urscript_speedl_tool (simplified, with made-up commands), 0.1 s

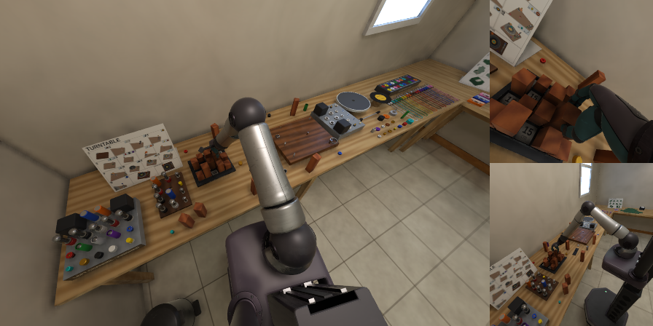R -177 782 626, -2 100 0, -47 -1 88, 35, tips 15 20 124, 24 70 125, 6 70 125, -10 43 55, -22 42 51. Base. Camera 925, 0 82 58, 100 0 0

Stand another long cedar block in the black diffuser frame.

speedl(in_tool([-0.004, -0.003, 0.048, 0.00, 0.00, 0.00]), a=5)
rq_move(201)
set_thumb([0.000, 0.000, 0.000])
set_index([0.000, 0.000, 0.000])
set_middle([0.000, 0.000, 0.000])
set_ring([0.000, 0.000, 0.000])
set_little([0.000, 0.000, 0.000])
set_base([0.000, 0.000, 0.00])
